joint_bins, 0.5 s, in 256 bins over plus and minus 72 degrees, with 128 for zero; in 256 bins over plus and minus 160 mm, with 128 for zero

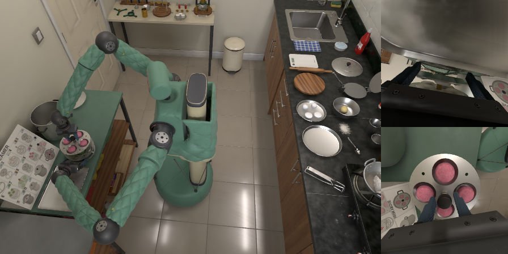R joints 150 -13 -141 99 -12 50 127, 643 211 934, 0 0 -100, -98 -20 0, 43. L joints 107 75 -119 117 145 -47 104, 639 295 807, 3 -85 -53, 100 4 0, 110. Torso joints 453. Base. Camera -198 1069 2274, 7 -60 -80, -100 -9 -2

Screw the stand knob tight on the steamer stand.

115 142 144 128 96 136 101 101 128 128 128 128 128 128 128 254 128 128 128 128
